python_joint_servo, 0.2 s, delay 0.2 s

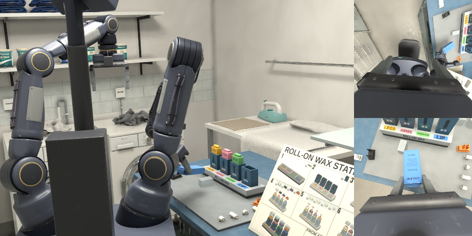R joints -74 4 -69 146 -79 44 119, 315 -304 139, 34 -43 -84, -78 -62 0, 47. L joints -50 34 2 49 -14 113 48, 374 -54 457, 0 0 -100, 0 -100 0, 110. Torso joints 577. Base. Camera -1096 -148 622, 98 -10 -20, -11 -99 -4
right.servo_j([-1.294, 0.068, -1.204, 2.541, -1.372, 0.762, 2.077])
right.gripper.move(0.047)
left.servo_j([-0.879, 0.593, 0.029, 0.853, -0.248, 1.966, 0.841])
left.gripper.move(0.110)
torso.move(0.577)
base.move(0.000, 0.000, 0.000)

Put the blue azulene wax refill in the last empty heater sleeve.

right.servo_j([-1.226, -0.376, -1.045, 2.487, -1.332, 1.051, 1.626])
right.gripper.move(0.041)
left.servo_j([-0.880, 0.594, 0.029, 0.851, -0.249, 1.968, 0.840])
